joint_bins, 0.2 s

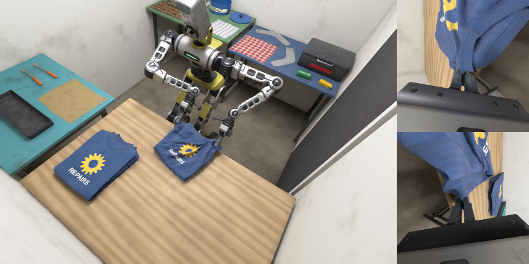R joints 82 -14 -108 97 30 -96 24, 409 140 823, 81 5 -59, 58 4 81, 7. L joints 89 104 -118 128 16 -30 -18, 408 420 823, 81 5 -59, -58 -4 -81, 8. Torso joints 315. Base. Camera 1059 663 1841, -52 -30 -80, -59 81 8

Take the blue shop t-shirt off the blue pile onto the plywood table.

124 128 121 130 122 125 134 15 134 129 111 128 100 134 147 15 128 128 128 128
